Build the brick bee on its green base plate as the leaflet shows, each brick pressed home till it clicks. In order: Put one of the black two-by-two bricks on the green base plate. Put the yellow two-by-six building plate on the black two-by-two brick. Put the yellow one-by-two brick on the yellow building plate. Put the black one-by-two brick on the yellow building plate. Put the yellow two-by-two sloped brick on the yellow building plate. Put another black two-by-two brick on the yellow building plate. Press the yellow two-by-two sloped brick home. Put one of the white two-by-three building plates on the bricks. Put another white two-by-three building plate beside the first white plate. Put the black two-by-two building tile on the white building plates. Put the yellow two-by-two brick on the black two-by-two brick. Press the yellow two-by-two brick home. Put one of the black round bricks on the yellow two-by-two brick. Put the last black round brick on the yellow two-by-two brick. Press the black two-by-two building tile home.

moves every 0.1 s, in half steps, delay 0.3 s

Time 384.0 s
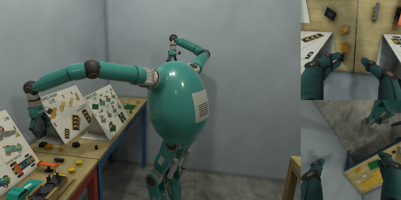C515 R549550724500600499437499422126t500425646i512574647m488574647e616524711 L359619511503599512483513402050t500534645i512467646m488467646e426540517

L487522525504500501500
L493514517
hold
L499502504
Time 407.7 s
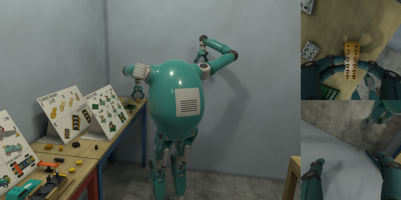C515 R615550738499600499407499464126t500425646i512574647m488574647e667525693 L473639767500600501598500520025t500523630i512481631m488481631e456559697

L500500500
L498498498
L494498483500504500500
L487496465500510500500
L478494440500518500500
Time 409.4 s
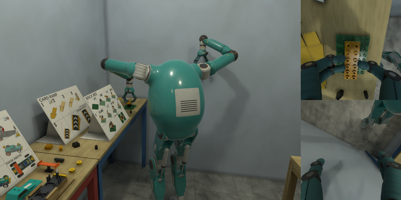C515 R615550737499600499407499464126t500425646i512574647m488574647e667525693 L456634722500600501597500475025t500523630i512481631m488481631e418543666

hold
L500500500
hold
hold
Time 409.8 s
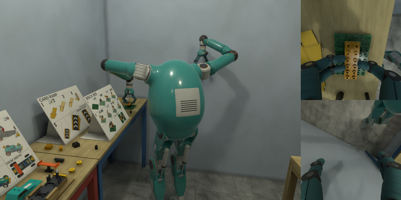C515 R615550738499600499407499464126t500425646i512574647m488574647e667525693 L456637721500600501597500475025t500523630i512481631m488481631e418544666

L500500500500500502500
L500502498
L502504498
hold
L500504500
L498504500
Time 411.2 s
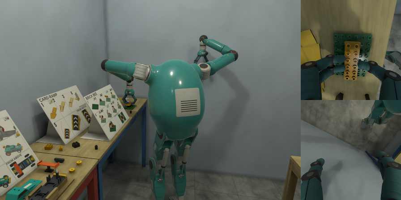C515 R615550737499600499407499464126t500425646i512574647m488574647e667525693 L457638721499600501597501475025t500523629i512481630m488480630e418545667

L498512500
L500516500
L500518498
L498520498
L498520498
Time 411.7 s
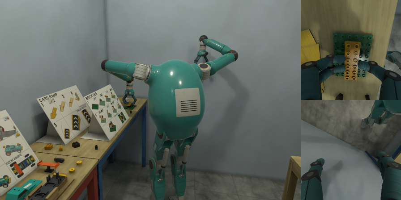C515 R615550737499600499407499464126t500425646i512574647m488574647e667525693 L456639721499600501597501475025t500523629i512481630m488481630e418545667

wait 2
L500510498t500497500i500503500m500503500
L500502498t500500501i500501500m500501500
L500500498t500502500i500499500m500499500
Lt500503500i500497500m500497500
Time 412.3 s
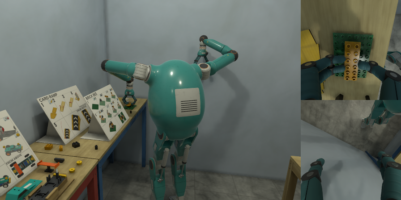C515 R616550737499600499407499464126t500425646i512574647m488574647e667525693 L456639721499600501597501475026t500523628i512481629m488481629e418546667

Lt500505500i500495500m500495500
L500500500t500503500
Li500495500m500495500
Li500497501m500497501
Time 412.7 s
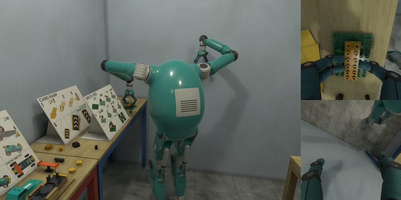C515 R615550738499600499407499464126t500425646i512574647m488574647e667525693 L456639721499600500597501475029t500525629i512479629m488479629e418545667

Lt500500501i500497501m500497501
Lt500500501
L500498500
L500492500
L500476500e502480498
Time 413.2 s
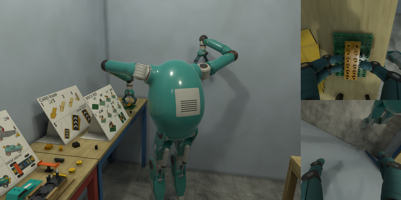C515 R615550738499600499407499464126t500425646i512574647m488574647e667525693 L456639721499600500597501475037t500528629i512474630m488474630e418545667

L500464500
L500460500
L500468498
L500480500
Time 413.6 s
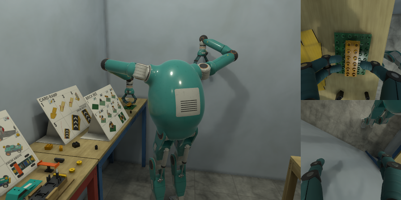C515 R615550738499600499407499464126t500425646i512574647m488574647e667525693 L456635721499600501597501475038t500528629i512473630m488473630e418544666

L500494500
hold
hold
L500484500
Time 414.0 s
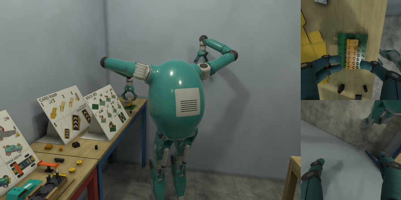C515 R615550738499600499407499464126t500425646i512574647m488574647e667525693 L456629721499600500597501475038t500528629i512473630m488473630e417540665

L500464500
L502440500
L502420500
L500406500
L500402500
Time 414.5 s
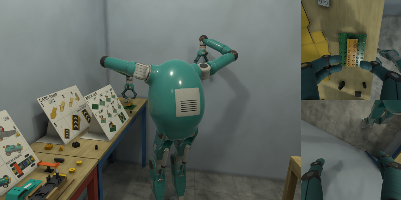C515 R615550738499600499407499464126t500425646i512574647m488574647e667525693 L456624721499600500597501475038t500528629i512473630m488473630e417538664

L500406500e506454484
L500416500
L500438500
L500460500
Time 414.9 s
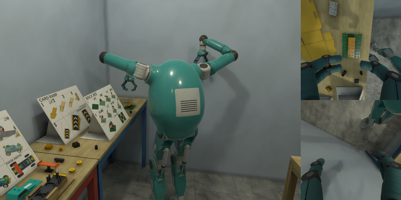C515 R615550738499600499407499464126t500425646i512574647m488574647e667525693 L456604721499600501597501475038t500528629i512473630m488473630e417530660

L500480502
hold
hold
hold
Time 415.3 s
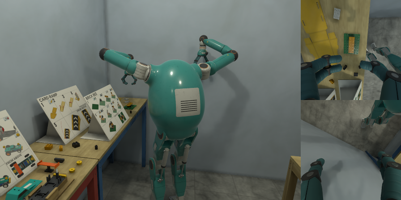C515 R615550738499600499407499464126t500425646i512574647m488574647e667525693 L456592721499600501597501475038t500528629i512473630m488473630e418523657

B500500504
B500500514
B500500528
B500500543
B500500555
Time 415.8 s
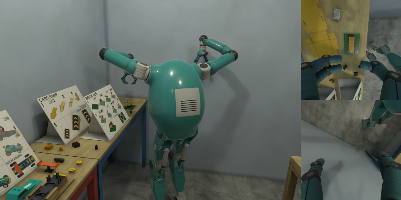C515 R615550738499600499407499464126t500425646i512574647m488574647e667525694 L456592721499600500597501475038t500528629i512473630m488473630e418523657

B500500564
B500500571
B500500574
B500500573
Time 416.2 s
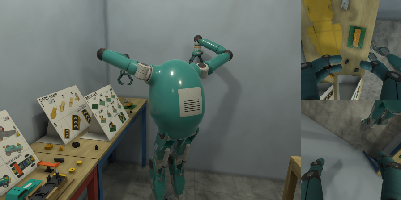C515 R602550745499600499412499453126t500425646i512574647m488574647e659525707 L447592710499600500599501487038t500528629i512473630m488473630e416523642

B500500568
B500500561
B500500551
B500500538
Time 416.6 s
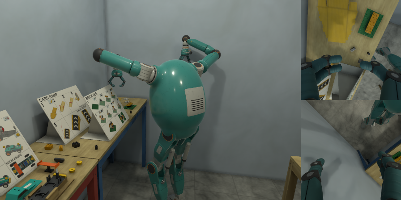C515 R577550755500600499424499435126t500425646i512574647m488574647e640525730 L432592687499600500600501508038t500528629i512473630m488473630e417523614

B500500523
B500500509
hold
hold
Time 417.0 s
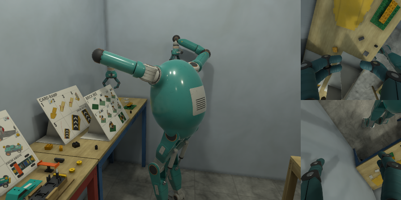C515 R557550758500600499435499424126t500425646i512574647m488574647e624524744 L425592669499600500597501524038t500528629i512473630m488473630e421523594

hold
hold
Li500499501m500499501
Lt500506507i500493507m500493507
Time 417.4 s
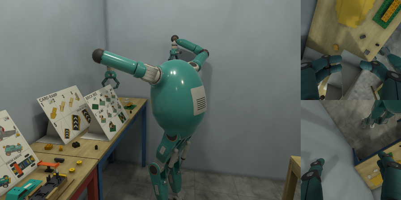C515 R556550759500600499436499423126t500425646i512574647m488574647e622525745 L425592667499600500597501525038t500528629i512473630m488473630e422523593

Lt500521515i500478515m500478515
Lt500538517i500468516m500468516
Lt500539510i500465510m500465510
hold
Lt500513498i500487500m500487500
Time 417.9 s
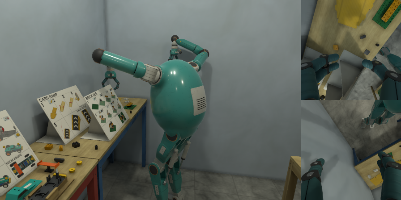C515 R556550759500600499436499423126t500425646i512574647m488574647e622525745 L425592667499600500597501525063t500540640i512460641m488460641e422523593

Li500493499m500493499
hold
L500496500t500496499i500504499m500504499
L500480500t500488500i500511500m500511500
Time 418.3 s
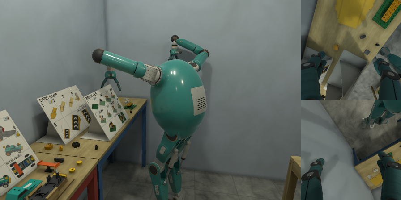C515 R556550759500600499436499423126t500425646i512574647m488574647e622525745 L425592667499600500597501525126t500574646i512429647m488429647e422523593

L500458500i500511500m500511500
L500430500t500489500i500511500m500511500
L496412495500496500500t500493499i500510499m500510499
L484410477500484500500t500494499i500510499m500510499
L469428457500470500500t500495500i500511500m500511500
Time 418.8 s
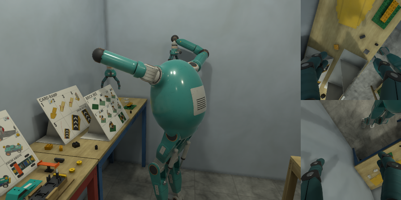C515 R555550759500600499436499423126t500425646i512574647m488574647e622525745 L425587667499600500597501525111t500565646i512437647m488437647e423522592

L451470434501456498500t500494500i500512500m500512500e511490442
L438510421499446497500t500492500i500513500m500513500
L436530414498442499500t500491500i500512500m500512500
L437534415500442500500t500491500i500512500m500512500
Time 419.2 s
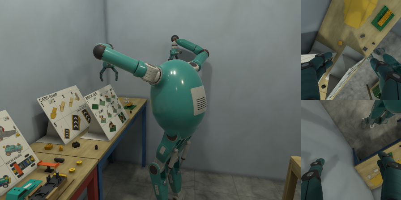C515 R556550759500600499436499423126t500425646i512574647m488574647e622525745 L421570662499600500593501536091t500557645i512449646m488448646e425516587

L441538413500442500500t500492500i500512500m500512500
L444540412500442500500t500492500i500512500m500512500
L449538409500440500500t500491500i500512500m500512500
L456540406500440500500t500488500i500505500m500505500e524514441
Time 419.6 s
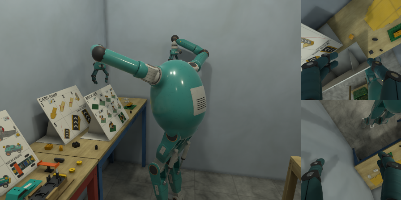C515 R555550759500600499436499423126t500425646i512574647m488574647e622525745 L408574645500600500571500571068t500548646i512463647m488463647e427519572

L465540403499440502500t500488500i500505500m500505500e531510438
L472538400499438502500t500488500i500503500m500503500
L480540399500438500500t500499500i500502500m500502500
L484538397500440500500t500492498i500508498m500509498
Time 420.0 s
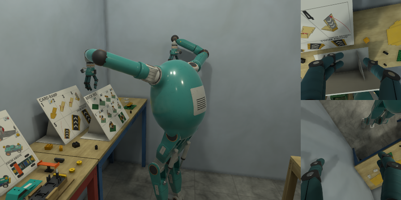C515 R555550759500600499436499423126t500425646i512574647m488574647e622525745 L397582625501600500533499594045t500537646i512475647m488475647e431524558

L489540397500440500500t500496500i500501500m500501500
L490540396500438500500t500492498i500505499m500504499
L490538396499438502500t500486496i500509497m500509497
L489538397499440502500t500499500i500500501m500499500
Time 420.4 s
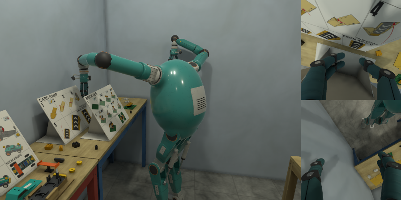C515 R555550759500600499436499423126t500425646i512574647m488574647e622524745 L392591604500600500488500599033t500529645i512479646m488479646e439527545

L490538398500440500500t500502502i500495501m500496501
L491538397500440500500e531508473
L491538397498440499500e526512477
L490538398500440500500e521506483
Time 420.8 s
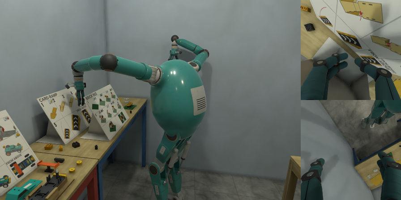C515 R556550759500600499436499423126t500425646i512574647m488574647e622524745 L389599581500600500445500584014t500516643i512486645m488486644e448528536

L490538396500440500500e518500488
L491540394499440502500e510500492
L490538396499440502500e502502497
L491538397498438499500e493504503
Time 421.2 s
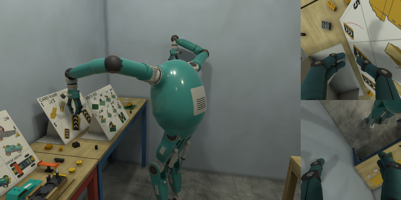C515 R556550759500600499436499423126t500425646i512574647m488574647e622525745 L387607559500600501414500551026t500522646i512478646m488479646e454530531

L490538398498440499500
L491540401499442502500
L491546411499448502500
L491548428499458502500
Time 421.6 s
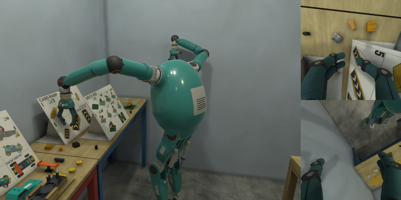C515 R556550759500600499436499423126t500425646i512574647m488574647e622524745 L385616537501600500400501508027t500522646i512478646m488479646e454530530

L492544458499476502500
L497536483
L499520497
L500506500
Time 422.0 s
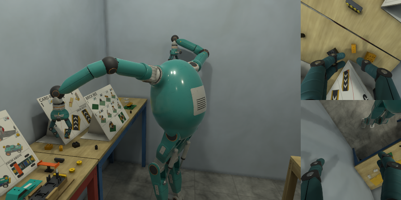C515 R556550759500600499436499423126t500425646i512574647m488574647e622524745 L383625518500600501405500470027t500522646i512478646m488479646e447532536

hold
hold
hold
L500500500500498500500
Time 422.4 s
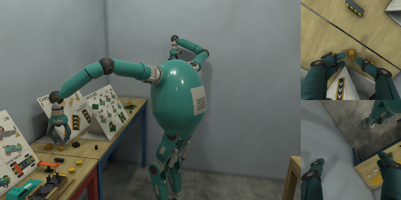C515 R556550759500600499436499423126t500425646i512574647m488574647e622524745 L383630516500600500406500467027t500522646i512478646m488479646e443533539

hold
L500506500
L497518501498498499500
L494528501498496499500
L494534501500496500500
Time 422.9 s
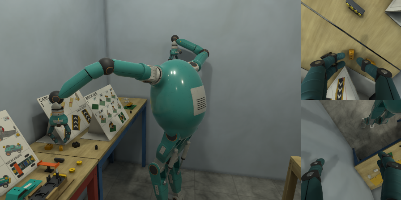C515 R556550759500600499436499423126t500425646i512574647m488574647e622524745 L383630516500600500406500466027t500522646i512478646m488479646e443533539

L498530499e486518510
L498522499e495514504
L499514497e496510502
L500510500e497508501
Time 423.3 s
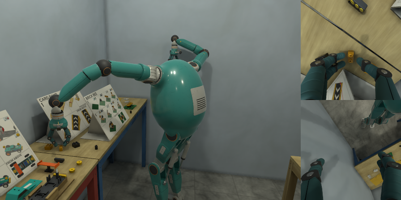C515 R555550759500600499436499423126t500425646i512574647m488574647e622524745 L382637516500600500407500464027t500522646i512478646m488479646e439536542

hold
hold
L499498502
Lt500499500
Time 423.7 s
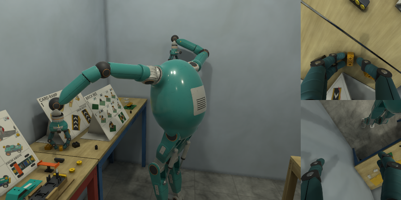C515 R555550759500600499436499423126t500425646i512574647m488574647e622524745 L382640516500600500407500464027t500522646i512478646m488479646e437539543

Lt500494500i500509500m500508500
Li500511500m500510500
Lt500494500m500504500
Lt500494500m500505500
Lt500494498i500503499m500503499
